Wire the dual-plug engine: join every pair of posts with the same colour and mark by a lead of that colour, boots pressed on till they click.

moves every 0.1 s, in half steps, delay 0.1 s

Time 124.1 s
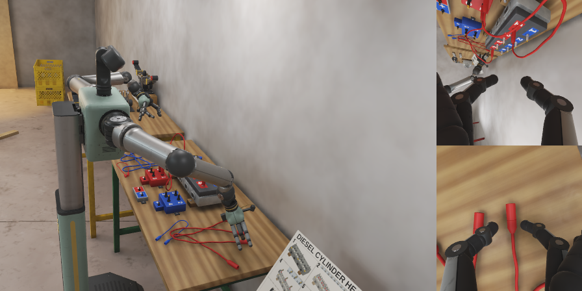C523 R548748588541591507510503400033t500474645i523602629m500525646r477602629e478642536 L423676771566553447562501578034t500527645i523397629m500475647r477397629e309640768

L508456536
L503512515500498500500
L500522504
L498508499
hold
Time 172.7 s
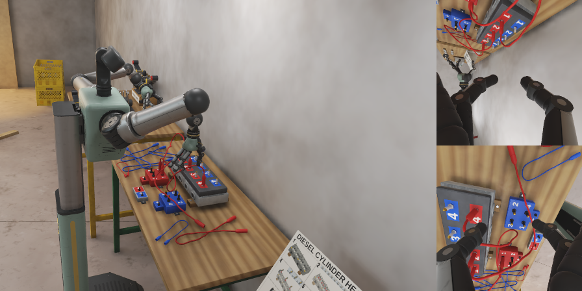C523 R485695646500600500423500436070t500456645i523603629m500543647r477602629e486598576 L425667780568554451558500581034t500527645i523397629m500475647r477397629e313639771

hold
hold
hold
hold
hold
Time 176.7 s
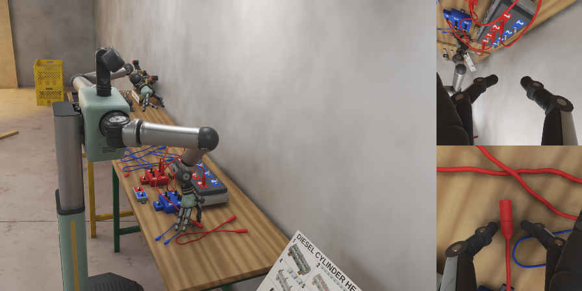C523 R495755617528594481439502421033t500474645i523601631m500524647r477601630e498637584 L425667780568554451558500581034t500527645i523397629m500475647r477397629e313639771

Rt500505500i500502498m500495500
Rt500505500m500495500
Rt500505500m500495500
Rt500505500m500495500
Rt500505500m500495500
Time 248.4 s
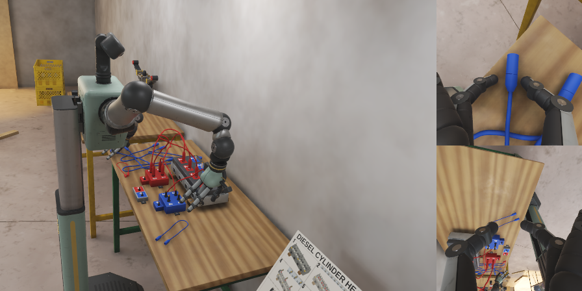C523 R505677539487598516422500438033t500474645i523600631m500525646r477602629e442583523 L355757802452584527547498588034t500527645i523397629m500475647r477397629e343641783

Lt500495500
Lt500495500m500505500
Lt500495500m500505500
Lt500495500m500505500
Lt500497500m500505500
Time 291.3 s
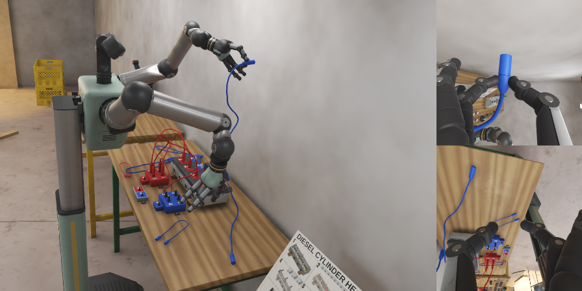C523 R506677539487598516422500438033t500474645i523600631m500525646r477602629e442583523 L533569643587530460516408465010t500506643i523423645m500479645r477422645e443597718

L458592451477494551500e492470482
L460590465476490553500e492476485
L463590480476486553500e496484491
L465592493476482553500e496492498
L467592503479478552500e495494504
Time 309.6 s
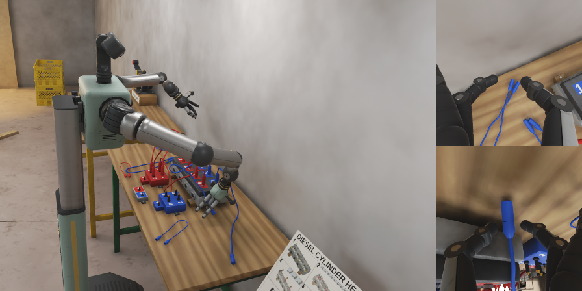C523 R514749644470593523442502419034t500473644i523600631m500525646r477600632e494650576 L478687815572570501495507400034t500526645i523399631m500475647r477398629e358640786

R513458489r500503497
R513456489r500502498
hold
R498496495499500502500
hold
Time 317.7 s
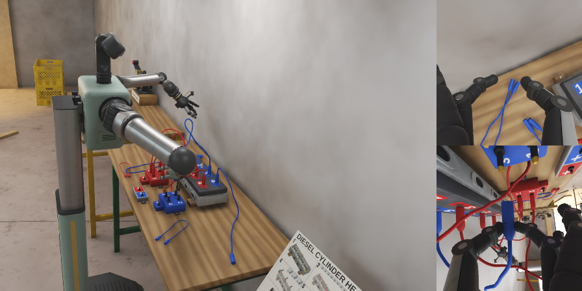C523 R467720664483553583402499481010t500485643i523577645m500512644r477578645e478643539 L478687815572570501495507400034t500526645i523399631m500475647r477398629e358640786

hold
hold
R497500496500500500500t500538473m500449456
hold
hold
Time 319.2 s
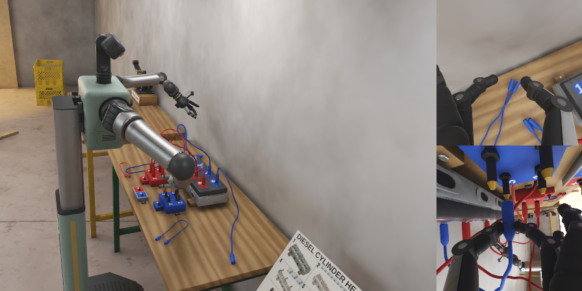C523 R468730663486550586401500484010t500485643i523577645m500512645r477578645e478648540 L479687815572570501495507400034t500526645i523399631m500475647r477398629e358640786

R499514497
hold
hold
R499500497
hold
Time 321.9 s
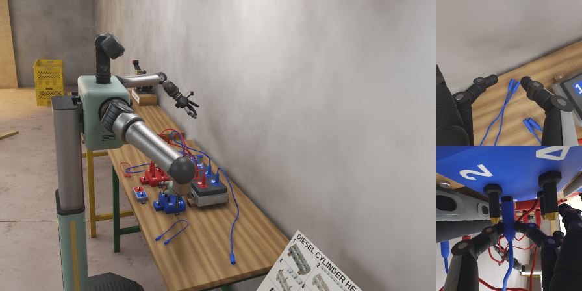C523 R468738663486549586401501484010t500485643i523577645m500513644r477578645e479653543 L478687815572570501495507400034t500526645i523399631m500475647r477398629e358640786

R496504498m500499500
Rm500499500
Rt500500499m500500499
Rt500498500i500503499m500503500r500503499
Rt500492500i500510495m500509500r500510495
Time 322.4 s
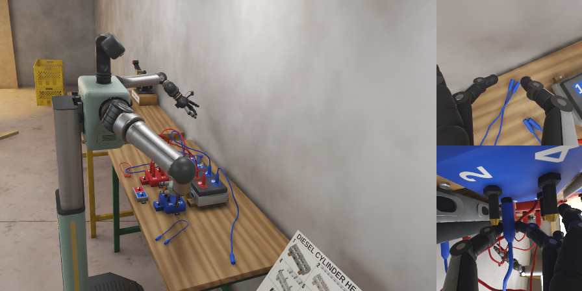C523 R468739663486550586401500484015t500482643i523577645m500515645r477578645e479653544 L479687815572570501495507400034t500526645i523399631m500475647r477398629e358640786

Rt500489501i500514493m500511501r500514492
Rt500490502i500517490m500508501r500517489
Rt500496502r500515489
Ri500511492m500501501r500511492
R500496496i500508494r500506495
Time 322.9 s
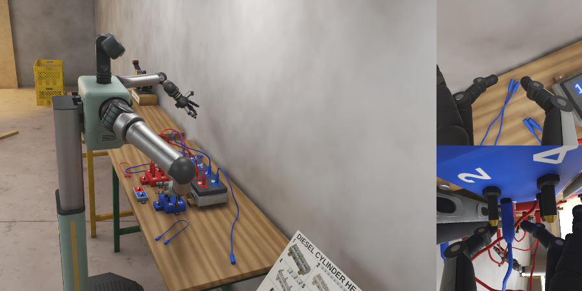C523 R468739663486550586401500484035t500472645i523594636m500525646r477596635e479653544 L478687815572570501495507400034t500526645i523399631m500475647r477398629e358640786

R503476486498500499500t500501500r500503497e501476489
R503450472494500499500r500502498
R507426449489502499500i500501499
R513414425485504499500 L497500496t500502500m500498500
R516420406485504499500 L500514496499498502500
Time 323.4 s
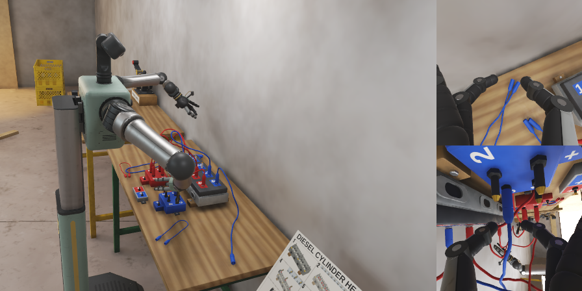C523 R469729657487554583401500485035t500473645i523602629m500525647r477602630e476644536 L479687815572570501495507400034t500526645i523399631m500475647r477398629e358640786

R517434396488506498500 L502534496497496505500
R521452389489508499500i500502498 L508556498495496509500
R524466383491508500500 L513574498494494511500
R524478379491510500500 L513582498494494511500
R525486377493512501500e394480457 L510582498495494509500
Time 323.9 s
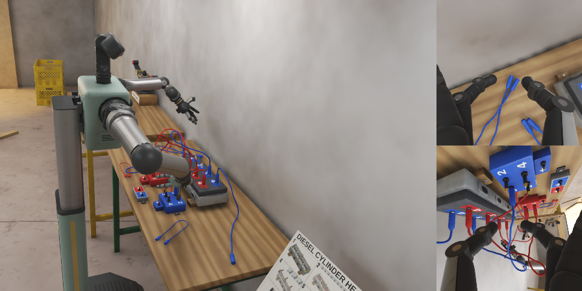C523 R474713628494563577400500492034t500473645i523601631m500525647r477602629e449630514 L480699815567574501498504400038t500528645i523399631m500473647r477398629e364644785

R523492376493512501500e400486471 L507580499495494509500
R521498375494512499500 L507580499496494507500
R520502377494512499500 L509580500498494508500
R521506375495514502500 L509584500498496508500
R522510378495514502500e454488496 L509580500497496505500e542524486
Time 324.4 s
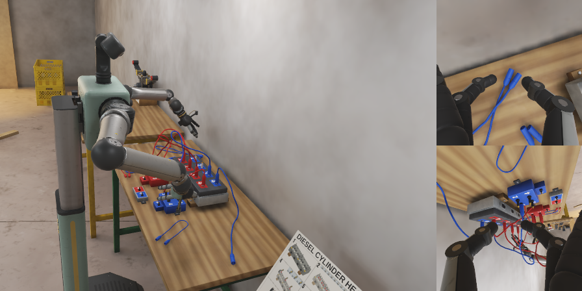C523 R481711595503568573400500504034t500473645i523601631m500525647r477602629e422624506 L483722815561579501503499400038t500528645i523399631m500473647r477398629e373653782

R522514378493516501500e461492497 L509580500498496504500
R521514380493516501500e475490500 L509578500
R517516382495516502500e483490498 L504578500501498503500
R514514410496514500500 L504560502
R508510438496510500500 L502540501
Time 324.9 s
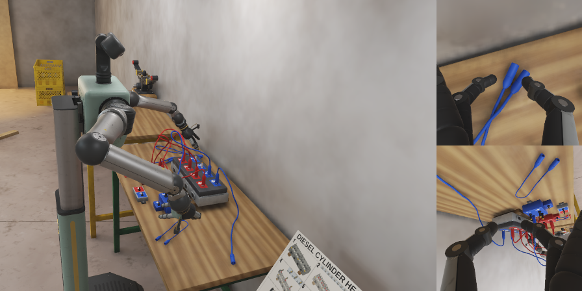C523 R487714561512572569402499518034t500473645i523601631m500525647r477602629e412621505 L486744816558582501505497400038t500528645i523399631m500473647r477398629e385660777

R502504471 L500518500
hold
L497498501
hold
hold
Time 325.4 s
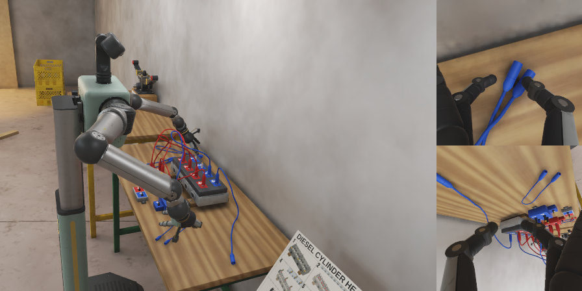C523 R488716553515573567403500523034t500473645i523601631m500525647r477602629e411620505 L487750816558582502506498400038t500528645i523399631m500473647r477398629e388662775

hold
R497500501
hold
hold
R499498502
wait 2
L523502499498504495500
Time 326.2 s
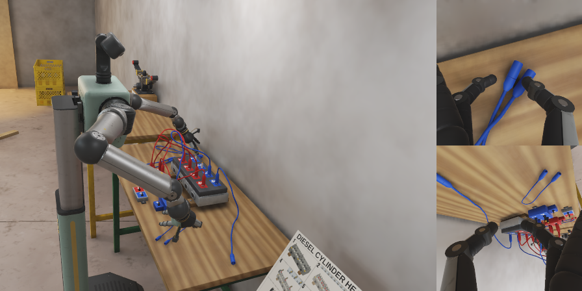C523 R488716553515573566403500523034t500473645i523601631m500525647r477602629e412620505 L486750816558582502506498400038t500528645i523399631m500473647r477398629e388662775

L546506499498510490500
R498500499 L547504500500510491500
L534504500501506494500
L525504500501504494500i500498499e572494459
L532498504499508493500i500498498e582494449
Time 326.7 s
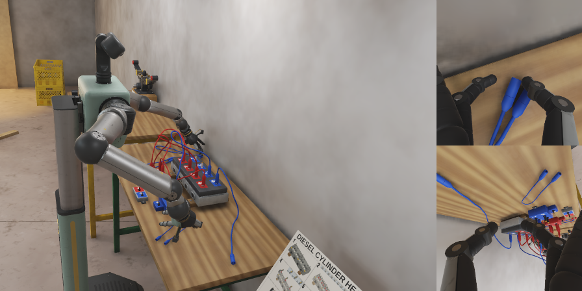C523 R488716553515573567403500522034t500473645i523601631m500525647r477602629e412620505 L495752816562579498501497400038t500528645i523398629m500473647r477398629e403662768

L532496504500512496500i500499499e566498453
L529500502
L525506500i500502502
L522506493
L501498489e460480545
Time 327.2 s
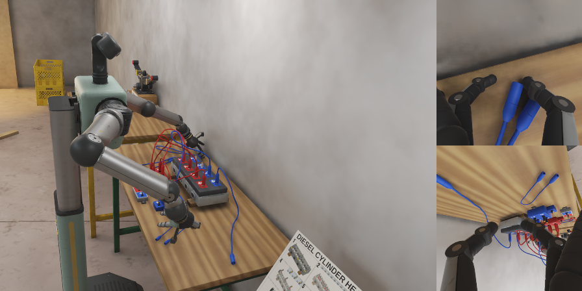C523 R487716552515573567403500523034t500473645i523601631m500525647r477602629e412620505 L497757818564576506509501400039t500529645i523390621m500473647r477398629e414667757

L508514506499504502500i500510510e501498503 B500500500
L508512511499500502500i500512512e504500497
L505512498i500511509e489498512
Lt500496501i500511509
Lm500499500
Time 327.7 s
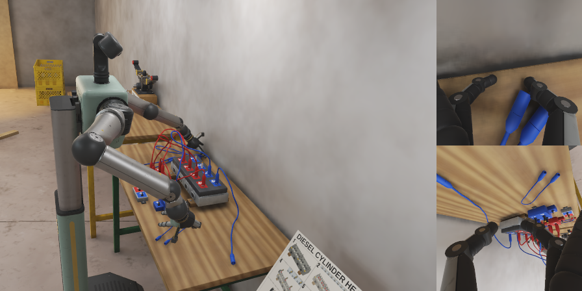C523 R487716553515573567403500523034t500473645i523601631m500525647r477602629e412620505 L498757821566574513520500402041t500532644i523393625m500473646r477398629e418668752

Lt500498500i500508507
Li500505505m500504500e473492533
Lt500491498i500506506m500513497r500504503e464490542
L501514494t500485497i500507507m500522493r500506505e460490545
L493518487497516505500t500481495i500506506m500525490r500506505
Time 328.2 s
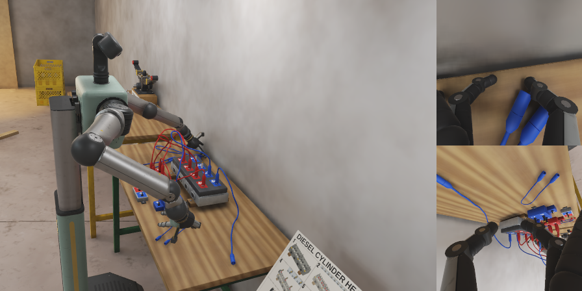C523 R487716552515573567403500523034t500473645i523601631m500525647r477602629e412620505 L498757821566574513520500402039t500532644i523393625m500475646r477398629e415667756

L488504484t500498501i500505505m500490502r500499500
L483494482i500505505e430498546
L482486479t500508504e447500526
L482478479t500507503i500505505e457500520
L483476484500506500500e466498513
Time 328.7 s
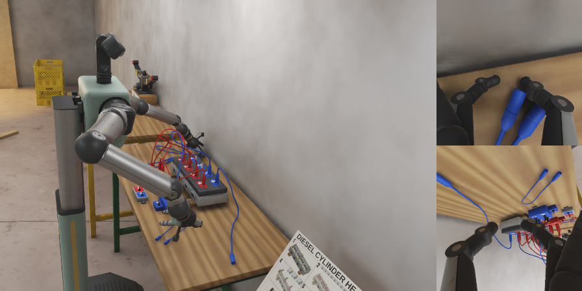C523 R488716554515573566403500523034t500473645i523601631m500525647r477602629e412620505 L497757819565576510515499401033t500527644i523396627m500476646r477397629e398667768

L487486491t500501500i500501501
hold
L497500501t500499499
hold
hold
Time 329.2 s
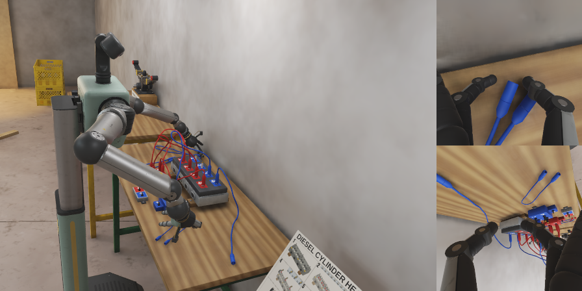C523 R488716553515573567403500523034t500473645i523601631m500525647r477602629e411620505 L495754817565576508513500401039t500529646i523398630m500473646r477397629e393667770

L493498505
L489498508
L492504507
L496510503
hold
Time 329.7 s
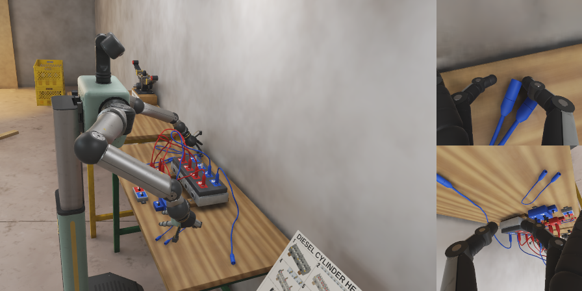C523 R488716553515573567403500523034t500473645i523601631m500525647r477602629e411620505 L494754818565576508513500401038t500529645i523398630m500473646r477397629e393667770

hold
hold
Lt500496500m500503501
Lt500495500m500504501
Lt500495500
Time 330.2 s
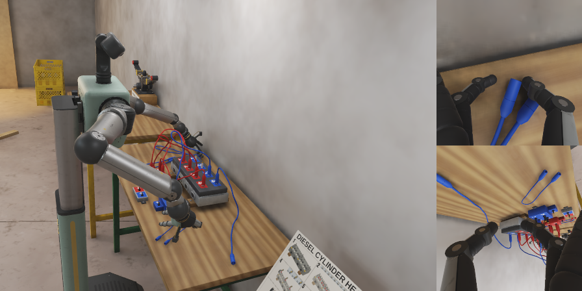C523 R488716553515573567403500523034t500473645i523601631m500525647r477602629e411620505 L494755818565576508513500401038t500529645i523398630m500473646r477397629e394667770

Lt500495500m500506500
Lt500495500m500506500
Lt500495500m500506500
Lt500495500m500506500
Lt500495500m500506500
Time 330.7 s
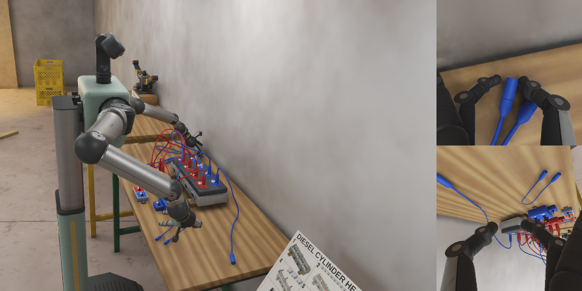C523 R488716553515573567403500523034t500473645i523601631m500525647r477602629e411620505 L494755818565576508513500401023t500522645i523398630m500481647r477397629e394667770

Lt500495500m500506500
Lt500495500m500506500
Lt500492497m500513495r500501501
Lt500476488i500502502m500536478r500505504
Lt500463475i500505504m500551455r500506505
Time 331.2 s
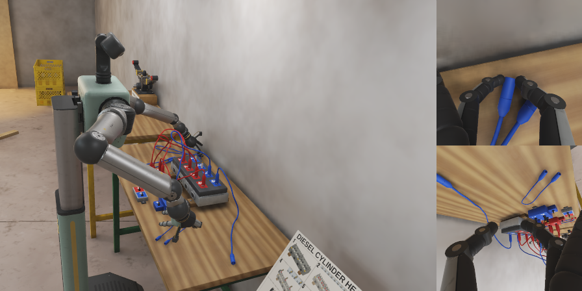C523 R488716553515573567403500523034t500473645i523601631m500525647r477602629e411620505 L494755818565576508513500401014t500518646i523398630m500486648r477397629e394667770

Lt500460471i500508507m500553448r500506505
Lt500461472i500507506m500550451r500506505
Lt500465475i500506505m500549451r500506505
Li500506504r500507505
Lt500466476r500507505
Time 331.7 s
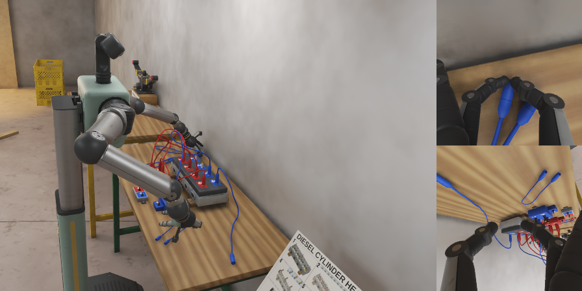C523 R488716553515573567403500523034t500473645i523601631m500525647r477602629e411620505 L494755818565576508513500401001t500511642i523406636m500492645r477405636e394667770

hold
Lt500469479i500499500m500546457r500501500
Lt500485492i500494496m500527481r500494496
Lt500506501i500489492m500497498r500491494
Lt500514503i500489491m500484501r500489492
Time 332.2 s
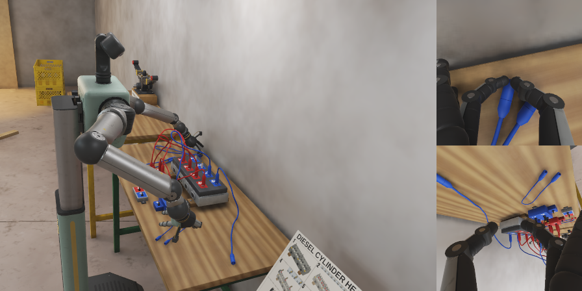C523 R488716553515573567403500523034t500473645i523601631m500525647r477602629e412620505 L494755818565576508513500401001t500511642i523409638m500492645r477411640e394667770

Lt500517504m500482502r500494495
Lt500516504m500483503
Lt500510502i500496496m500493501r500495496
Lt500502500m500499500
Lt500498499
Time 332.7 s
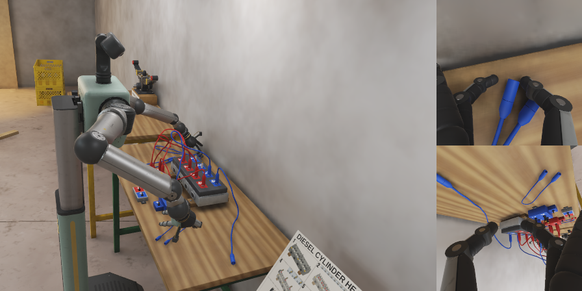C523 R488716553515573566403500523034t500473645i523601631m500525647r477602629e412620505 L494755818565576508513499401035t500527646i523400632m500475647r477400632e394667770

Li500496496
Lm500501500
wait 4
L498498499
hold
hold
L496502500500508504500
L492504498497516510500
L493502496497518510500
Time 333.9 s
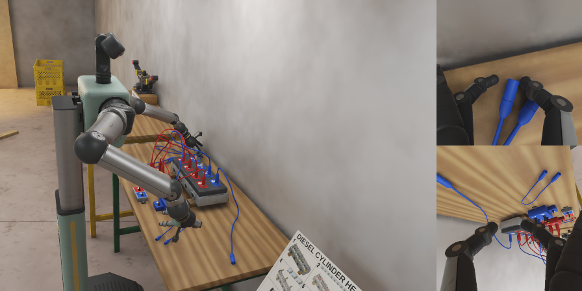C523 R488716553515573567403500523034t500473645i523601631m500525647r477602629e411620505 L493756818564577507511500401032t500526645i523400631m500476646r477399630e396667769

L492500498498514508500e577480462
L493498501498512508500
L485494503499508506500e519492490
L470496502e471494525
L460500503e439500542
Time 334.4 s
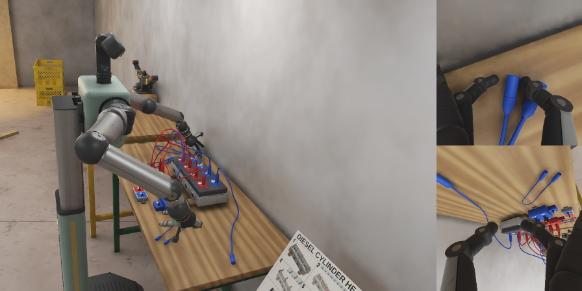C523 R488716553515573567403500523034t500473645i523601631m500525647r477602629e411620505 L492756818558581497498498400032t500526645i523400631m500476646r477399630e411662763

L460500503e434504539
L471500498500502500500
L486506492
L496508491
hold
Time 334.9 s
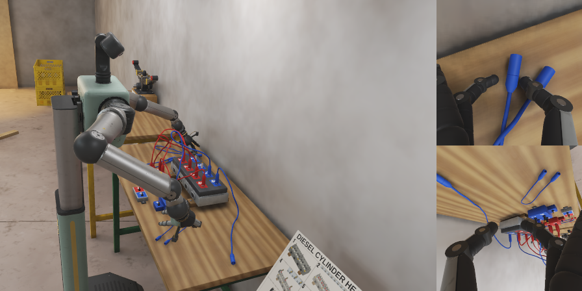C523 R487716553515573566403500523034t500473645i523601631m500525647r477602629e411620505 L484757819558581497497498400032t500525645i523400631m500476646r477399630e398662771

Li500497498
Lt500498501m500504500
Lt500496500
hold
Lt500495500m500505500
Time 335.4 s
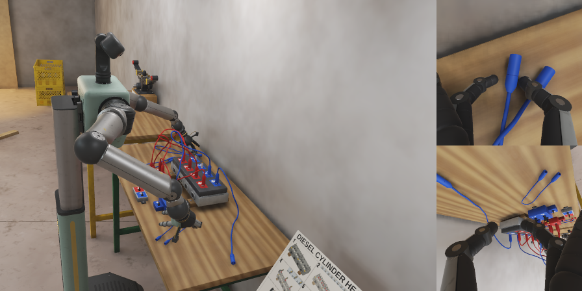C523 R488716553515573567403500523034t500473645i523601631m500525647r477602629e412620505 L484757819558581497497498400030t500523645i523398630m500476646r477399630e397663771

Lt500496500
Lt500496500
Lt500496500m500505500
Lt500496500
Lt500495500m500505500
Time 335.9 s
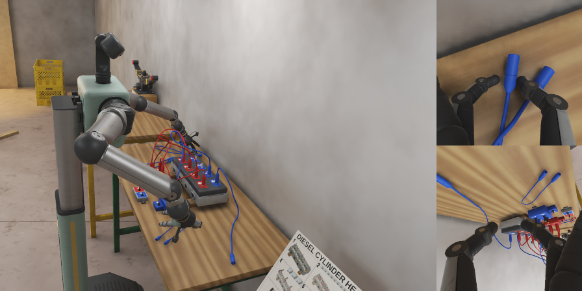C523 R488716553515573567403500523034t500473645i523601631m500525647r477602629e412620505 L485757818558581497497498400023t500519645i523397629m500478646r477399630e397663771

Lt500495500m500505500
Lt500495500m500505500
Lt500495500m500505500
Lt500499500m500501500
Lt500482491i500503503m500526487r500501500
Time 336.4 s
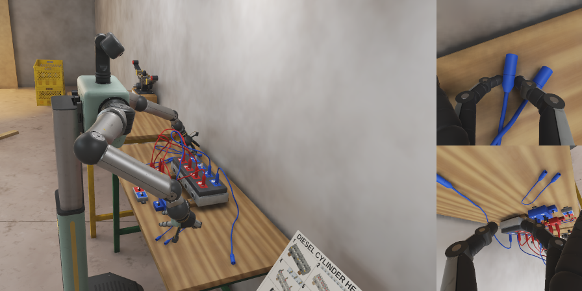C523 R488716553515573567403500523034t500473645i523601631m500525647r477602629e412620505 L485757818558581496497498400016t500516645i523397629m500483647r477399630e398663771

L497508501t500467480i500506505m500546468r500503503
Lt500459470m500553452r500506505
Li500506505m500552453r500508506
Li500506505
Lt500462472i500507505m500553453
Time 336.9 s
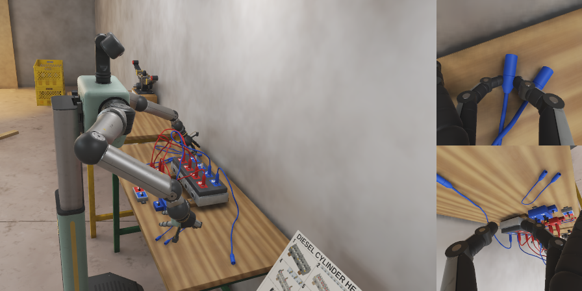C523 R488716553515573567403500523034t500473645i523601631m500525647r477602629e412620505 L485757818558582497497498400010t500513644i523403634m500485645r477401632e398663771

Lt500462473i500507505
hold
L495492497498500499500i500505503
L489468499498502495500
L482434500500506491500r500507505
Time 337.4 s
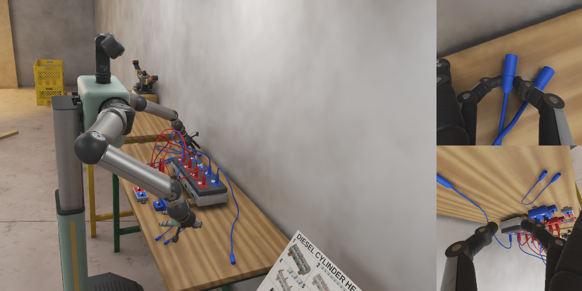C523 R488716553515573567403500523034t500473645i523601631m500525647r477602629e412620505 L485756818558582498497499400010t500513643i523411640m500485645r477404635e396663772

L474402502505510487500t500466478i500505502m500549461r500507504
L472388501508514484500t500471483i500506503m500544469r500507504
L473384499509518482500t500476487i500507504m500538477r500507504
L477388497512520482500i500506503r500507504
L476388498514522482500t500472484i500503501m500543471r500507504e430450517
